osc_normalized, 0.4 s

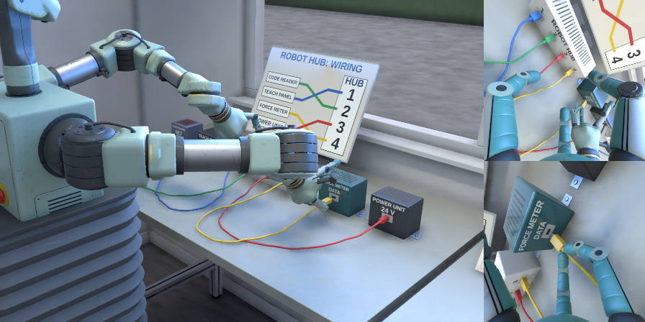R 686 -253 49, 73 0 -68, -68 -1 -73, 74, tips 0 -117 122, 9 2 143, -8 2 143. L 612 -48 179, 68 1 -74, 74 0 68, 84, tips 0 50 147, 43 -25 146, -43 -25 146. Base. Camera -387 -1049 692, 65 67 -37, 72 -70 0

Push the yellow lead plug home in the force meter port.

[0.047, -0.003, 0.007, 0.004, 0.007, 0.000, 0.18, 0.000, 0.000, 0.000, 0.000, 0.000, 0.000, 0.000, 0.000, 0.000, 0.000, 0.000, 0.000, 0.000, 0.000, 0.000, -0.18, 0.000, 0.000, 0.000, 0.000, 0.000, 0.000, 0.000, 0.000, 0.000, 0.000, 0.000, 0.000]
